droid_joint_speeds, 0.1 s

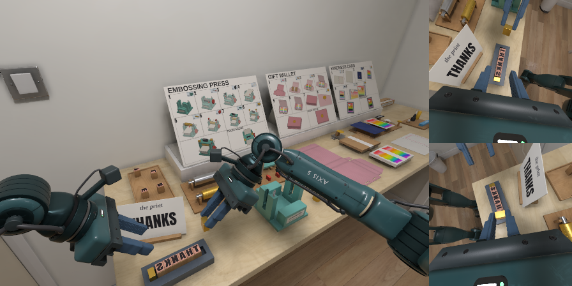R joints 58 34 -54 96 -84 82 -50, 450 -49 131, -15 64 -76, 98 22 -1, 21. L joints 62 56 -64 127 -99 61 -3, 402 88 151, 22 -60 -77, -94 -35 0, 40. Torso joints 383. Base. Camera 119 -13 517, 86 -13 -49, -15 -99 0

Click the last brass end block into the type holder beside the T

[-0.11, -0.18, -0.14, -0.33, -0.02, 0.04, -0.56, 0.89, 0.00, 0.01, 0.00, 0.01, 0.00, 0.00, 0.00, 0.64, 0.000, 0.000, 0.000, 0.00]
